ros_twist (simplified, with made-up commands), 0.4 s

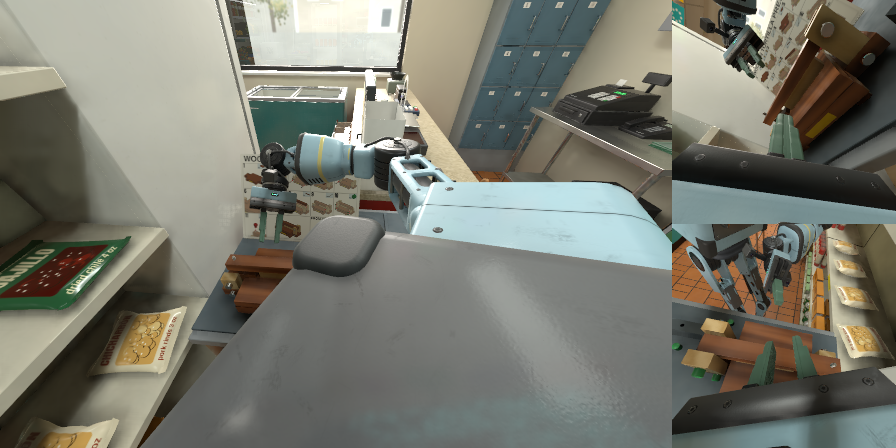R 424 -348 1024, -32 71 -63, 72 61 33, 25. L 335 -204 933, 61 -79 0, -20 -16 -97, 0. Base. Head -62 41. Camera 89 -74 1421, 35 -66 -66, -88 -47 0

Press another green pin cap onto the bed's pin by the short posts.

right_twist: {linear: {x: -0.222, y: -0.152, z: -0.047}, angular: {x: -0.07, y: 0.32, z: 0.20}}
right_gripper: {position: 0.034}
left_twist: {linear: {x: 0.000, y: 0.000, z: 0.000}, angular: {x: 0.00, y: 0.00, z: 0.00}}
left_gripper: {position: 0.000}
cmd_vel: {linear: {x: 0.000, y: 0.000}, angular: {z: 0.000}}
head: {pan: 0.00, tilt: 0.00}
